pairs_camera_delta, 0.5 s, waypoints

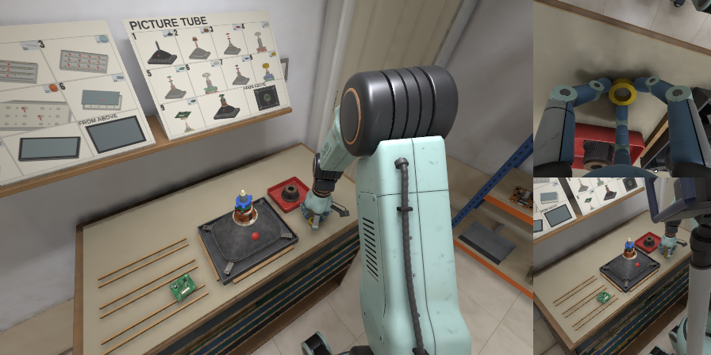R 171 155 783, 0 75 67, -96 19 -22, 36, tips 0 -25 146, 22 13 146, -23 13 146. Base. Camera 662, 0 -74 -67

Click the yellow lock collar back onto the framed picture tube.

position x=+0 y=+0 z=+0 grip=-17 thumb thumb_x=+0 thumb_y=+7 thumb_z=-2 index index_x=-7 index_y=-4 index_z=-3 middle middle_x=+7 middle_y=-3 middle_z=-2 | base forward=+0 left=+0 turn_left=+0.0
